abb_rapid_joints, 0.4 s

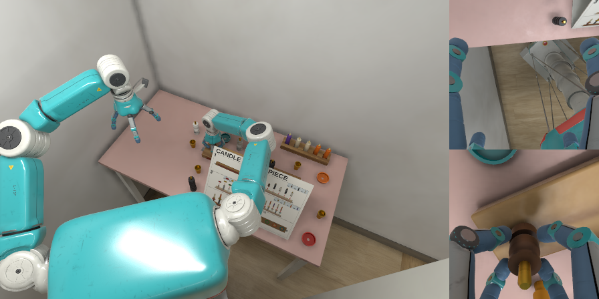R joints 70 47 -88 71 90 -66 -125, 533 -298 69, -1 0 -100, -95 30 1, 37, tips 0 -25 123, 26 0 123, 0 25 123, -26 0 124. L joints 117 23 -69 67 -66 104 -16, 419 -23 485, 0 0 -100, 0 -100 0, 126, tips 0 73 123, 73 0 123, 0 -73 123, -73 0 123. Torso joints 546. Base. Camera -189 -175 1177, 53 -13 -84, -24 -97 0
T_ROB_R: MoveAbsJ [70.0,47.5,-88.1,70.5,90.4,-65.6,-125.4], vmax, fine, tool0;
T_ROB_R: g_MoveTo 37.2;
T_ROB_R: Set_thumb [0.0,-25.3,122.7];
T_ROB_R: Set_index [25.6,0.0,122.8];
T_ROB_R: Set_middle [0.0,25.3,123.1];
T_ROB_R: Set_ring [-25.7,0.0,123.7];
T_ROB_L: MoveAbsJ [117.1,23.2,-69.3,67.3,-65.9,104.0,-16.5], vmax, fine, tool0;
T_ROB_L: g_MoveTo 126.1;
T_ROB_L: Set_thumb [0.0,72.7,123.1];
T_ROB_L: Set_index [72.8,0.0,123.1];
T_ROB_L: Set_middle [0.0,-72.8,123.1];
T_ROB_L: Set_ring [-72.8,0.0,123.1];
Set_torso [546.3];
Set_base [0.0,0.0,0.0];

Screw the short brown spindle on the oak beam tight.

T_ROB_R: MoveAbsJ [69.8,47.2,-88.1,70.2,90.3,-65.5,-164.7], vmax, fine, tool0;
T_ROB_R: g_MoveTo 37.1;
T_ROB_R: Set_thumb [0.0,-24.9,122.7];
T_ROB_R: Set_index [25.7,0.0,122.7];
T_ROB_R: Set_middle [0.0,25.5,123.1];
T_ROB_R: Set_ring [-25.8,0.0,123.6];
T_ROB_L: MoveAbsJ [116.9,23.2,-69.3,67.4,-65.9,103.8,-16.4], vmax, fine, tool0;
Set_torso [547.9];
Set_base [-0.3,0.0,0.0];
